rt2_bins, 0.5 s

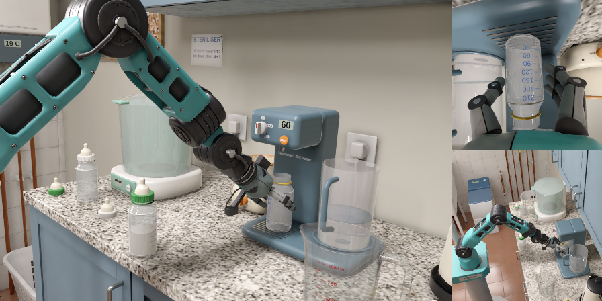R 684 -102 993, 78 -11 -62, 14 99 0, 63, tips 0 -42 122, 19 33 124, 0 36 124, -19 35 123. Camera -37 -609 1301, 71 67 -22, 69 -72 4

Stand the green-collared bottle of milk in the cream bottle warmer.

0 122 129 131 128 128 128 20 128 119 128 128 139 128 128 138 128 128 139 128
